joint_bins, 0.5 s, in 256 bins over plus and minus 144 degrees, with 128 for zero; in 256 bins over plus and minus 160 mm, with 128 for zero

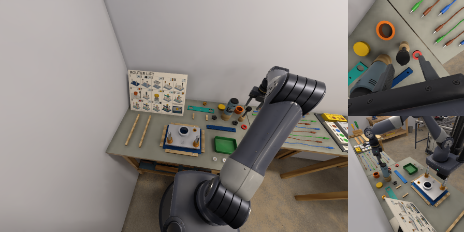R joints 26 52 51 0 77 0, 590 -255 162, 0 0 -100, -44 -90 0, 54. Torso joints 528. Base. Head 9 52. Camera 15 164 707, 61 9 -79, 15 -99 0

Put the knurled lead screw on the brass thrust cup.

128 131 128 128 125 128 125 128 128 128 128 128 128
